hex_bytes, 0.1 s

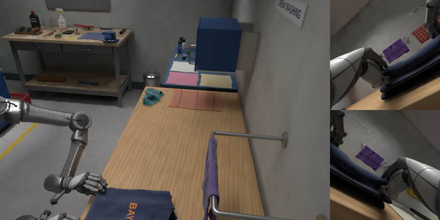R -304 884 596, 89 42 -15, 42 -91 -7, 21, tips 16 34 134, 25 71 136, 7 71 135, -12 70 131. L -272 883 787, 89 43 -15, -42 90 7, 22, tips 16 -33 134, 25 -72 135, 7 -72 135, -11 -72 131. Base. Camera 1749, 0 51 86, 100 -1 0

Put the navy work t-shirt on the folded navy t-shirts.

8098037F57E580680DAD58008008008037ED801800800800800800800800800800800800800B23800800800800800800800800800800800800800800800
